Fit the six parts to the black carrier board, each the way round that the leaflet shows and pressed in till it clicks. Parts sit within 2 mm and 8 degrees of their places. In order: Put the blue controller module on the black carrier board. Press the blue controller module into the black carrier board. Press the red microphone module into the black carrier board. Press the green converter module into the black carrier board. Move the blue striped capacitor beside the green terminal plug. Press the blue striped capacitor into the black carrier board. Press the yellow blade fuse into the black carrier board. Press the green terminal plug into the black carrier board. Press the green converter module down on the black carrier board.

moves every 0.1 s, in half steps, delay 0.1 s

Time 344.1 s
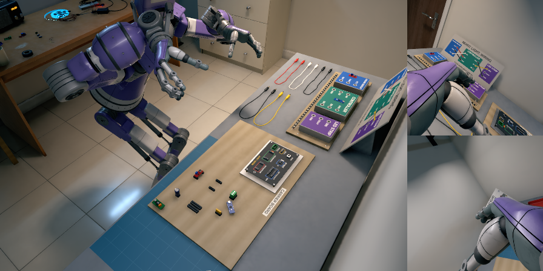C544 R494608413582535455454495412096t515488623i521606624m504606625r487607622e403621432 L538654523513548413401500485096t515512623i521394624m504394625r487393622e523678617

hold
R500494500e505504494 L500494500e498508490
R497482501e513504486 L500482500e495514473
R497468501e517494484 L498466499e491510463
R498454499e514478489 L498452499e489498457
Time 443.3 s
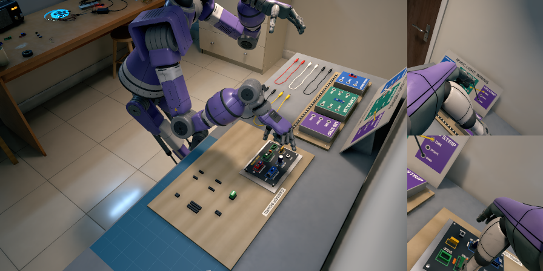C544 R564696441510599493581488442064t515492624i515600626m506544574r490540566e479695467 L574629521513548413401500485096t515512623i521394624m504394625r487393622e549672594

R445510452476450491500t500513500i500490500
R439512447470442488500t500513500i500489500
R438512444468440492500t500512500i500489500
R440512443472444498500t500511500i500489500
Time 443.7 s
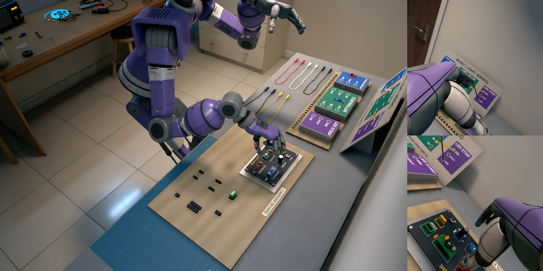C544 R553697431520596482594476478040t515510624i515585626m506544574r490540566e457693458 L574629520513548413401500485096t515512623i521394624m504394625r487393622e549672595

R440514443480444506500t500509500i500488500
R441512441487444514500t500508500i500494500
R442512440493444519500t500502500i500494500e473426439
R444510441500444524500t500503500e503434442
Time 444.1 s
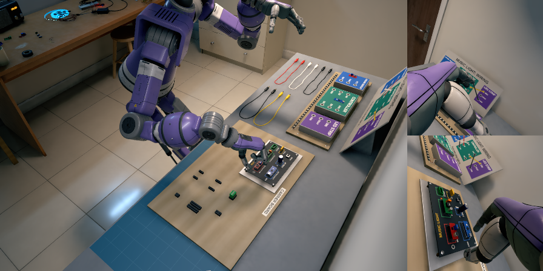C544 R540700418526594476595479522021t515522624i515572626m506543574r490540566e438678446 L574629521513548413401500485096t515512623i521394624m504394625r487393622e549672595

R448510442508442526500t501503499i501494499e527436442
R450508446512444526500t501512498i502486497m500500497r500500498
R455508450509450522500t500502500i500497500m499500500r500500501
R460508457508458517500t500498501i499503501m500500501r500500501
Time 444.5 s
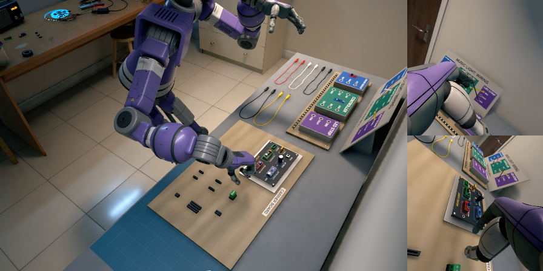C544 R528702406516598489580493559013t515526624i516565625m506543574r490540565e442664434 L574629520513548413401500485096t515512623i521394624m504394625r487393622e549672595

R471512469505470509500m500500502
R481516480502482505500
R491514491501492503500t500499500
hold
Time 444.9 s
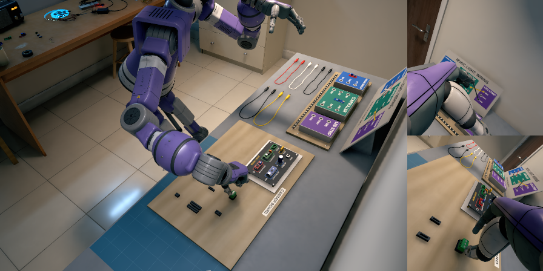C544 R522705399510599496565496576016t515525625i515568626m506544574r490540566e450658428 L574629520513548413401500485096t515512623i521394624m504394625r487393622e549672595

R500500500499500502500
hold
R502502501
R501508503
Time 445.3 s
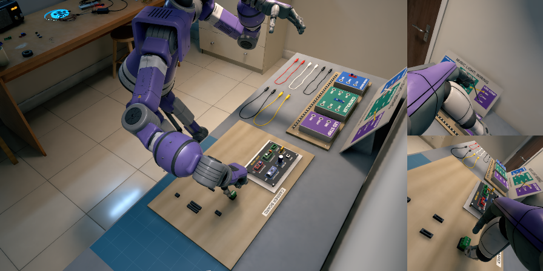C544 R521705399510599496564497577016t515525625i515568626m506544574r490540566e450658428 L574629520513548413401500485096t515512623i521394624m504394625r487393622e549672595

R499514502500502500500
R499518502
R500520500
R500518500
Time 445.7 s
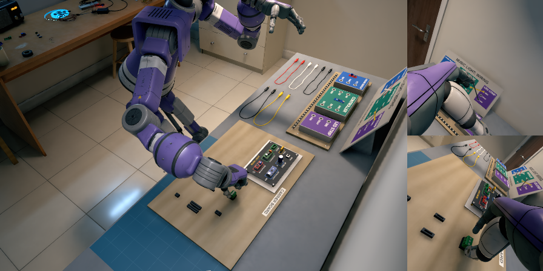C544 R521708399509599496564497576016t515525625i515568626m506544574r490540566e450659429 L574629520513548413401500485096t515512623i521394624m504394625r487393622e549672595

R500514500
R500508500
hold
hold
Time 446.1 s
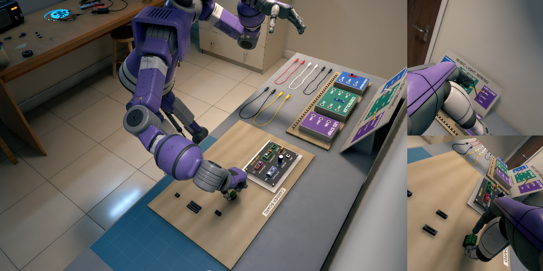C544 R521711399509599496564497576016t515525625i515568626m506544574r490540566e451660429 L574629520513548413401500485096t515512623i521394624m504394625r487393622e549672595

hold
Rt500506500i500494500
hold
Ri500493500
Rt500505500i501493500
Rt500501499i501497499
